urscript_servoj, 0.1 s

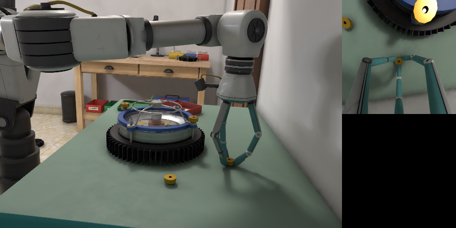R joints 96 41 -84 76 87 -95 -10, 721 -309 16, 0 0 -100, 70 71 0, 18, tips 0 -16 199, 13 7 199, -14 8 199. Torso joints 253. Base. Camera 612 -910 294, -5 96 -28, 100 7 4
servoj([1.6801, 0.7104, -1.4587, 1.3292, 1.5256, -1.6636, -0.1737])
rq_move(228)
set_thumb([0.000, -0.016, 0.199])
set_index([0.013, 0.007, 0.199])
set_middle([-0.014, 0.008, 0.199])
set_torso([0.253])
set_base([0.000, 0.000, 0.0000])

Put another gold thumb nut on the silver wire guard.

rq_move(250)
set_thumb([0.000, -0.005, 0.195])
set_index([-0.004, -0.001, 0.192])
set_middle([0.003, -0.002, 0.192])
set_base([0.000, 0.000, 0.0001])
